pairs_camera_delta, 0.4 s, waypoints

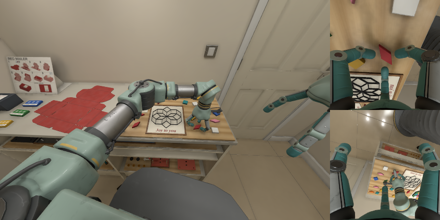R 337 50 278, 0 73 68, -96 -19 20, 142, tips 0 -82 147, 71 41 147, -71 41 147. L 187 91 634, 0 73 68, 52 58 -63, 43, tips 0 30 133, 25 -15 132, -25 -15 132. Base. Camera 524, 0 -73 -68

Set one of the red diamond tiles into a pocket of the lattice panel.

R: position x=+0 y=+0 z=+0 | L: position x=+1 y=+6 z=+5 grip=-8 thumb thumb_x=+0 thumb_y=-3 thumb_z=-1 index index_x=-4 index_y=+3 index_z=+0 middle middle_x=+3 middle_y=+2 middle_z=+0
